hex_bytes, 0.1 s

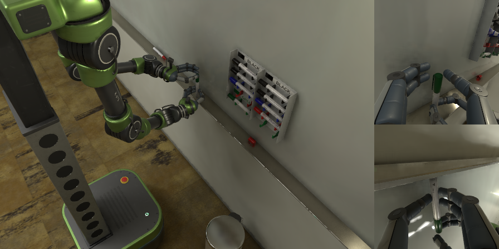R 23 1103 1199, 35 2 94, -94 0 35, 9, tips 0 -16 144, 12 10 146, -12 10 146. L 20 1005 1209, 100 0 -1, -1 0 -100, 25, tips 0 22 145, 12 -21 147, -12 -20 146. Base. Camera 1153, -1 75 66, 100 2 0

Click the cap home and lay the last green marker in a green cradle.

800800800800800800FFF800800800800800800800800800817880812800800800CD6800800800800800800800800800800800800
